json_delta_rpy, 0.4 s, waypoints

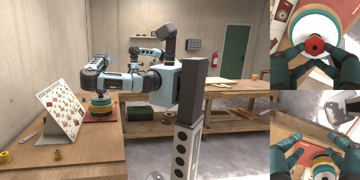R 400 -94 1071, 0 0 -100, -93 37 0, 50, tips 19 -33 131, 19 33 131, -19 32 131, -19 -33 131. L 442 206 1018, 0 0 -100, -20 -98 -1, 30, tips 19 22 130, 19 -24 131, -19 -5 125, -19 6 125. Base. Camera -389 917 1322, 59 -77 -26, -79 -61 2

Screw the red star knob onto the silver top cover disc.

{"right": {"position": {"x": 0.3, "y": 0.3, "z": 0.0}, "thumb": {"thumb_x": 0.0, "thumb_y": -0.1, "thumb_z": -0.1}, "index": {"index_x": 0.0, "index_y": -0.2, "index_z": 0.0}, "middle": {"middle_x": 0.0, "middle_y": 0.3, "middle_z": 0.0}, "ring": {"ring_x": 0.0, "ring_y": 0.5, "ring_z": 0.0}}, "left": {"position": {"x": 12.3, "y": 13.5, "z": -1.2}, "rotation": {"roll": -0.3, "pitch": 0.1, "yaw": -57.2}, "grip": 0.14, "thumb": {"thumb_x": 0.0, "thumb_y": -21.6, "thumb_z": -8.1}, "index": {"index_x": 0.0, "index_y": 32.9, "index_z": -15.0}, "middle": {"middle_x": 0.0, "middle_y": 11.8, "middle_z": -6.4}, "ring": {"ring_x": 0.0, "ring_y": -12.0, "ring_z": -6.4}}, "base": {"forward": 0.1, "left": 0.0, "turn_left": 0.0}}
